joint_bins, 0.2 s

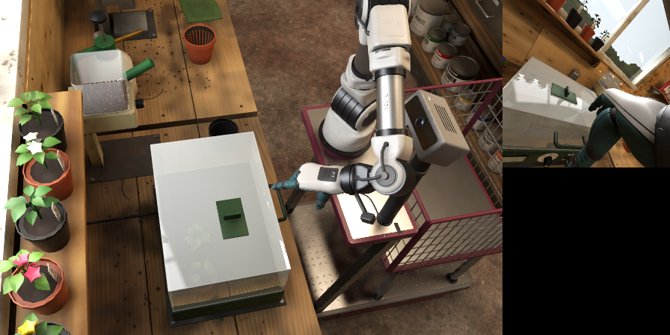R joints -26 10 50 112 -58 89 118, 564 234 1148, 22 -21 -95, 85 -43 29, 70, tips 15 -11 123, 15 105 124, 6 43 74, -10 40 66. Camera 847 736 2080, -17 -53 -83, -98 21 7

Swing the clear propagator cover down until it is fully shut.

129 128 128 118 134 129 119 189 128 128 128 128 128 128 128 128 128 128 128 128
